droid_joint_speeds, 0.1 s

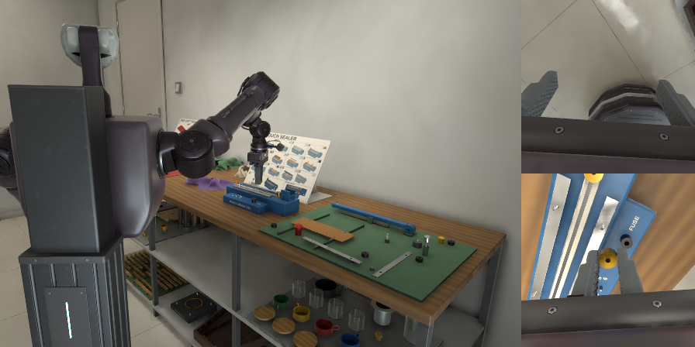R joints -46 143 22 76 -62 41 -132, 552 -420 882, 0 0 -100, -94 33 0, 20. L joints 23 -5 7 77 -37 -103 32, 552 184 651, 0 0 -100, 0 -100 0, 110. Torso joints 578. Base. Camera -800 -343 1237, 97 -6 -23, -6 -100 2

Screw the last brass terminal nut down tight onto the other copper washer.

[0.04, -0.03, 0.00, 0.04, -0.01, -0.02, 0.00, 1.00, -0.02, -0.01, 0.00, 0.05, -0.01, -0.02, 0.00, 0.00, 0.000, 0.167, 0.086, 0.01]
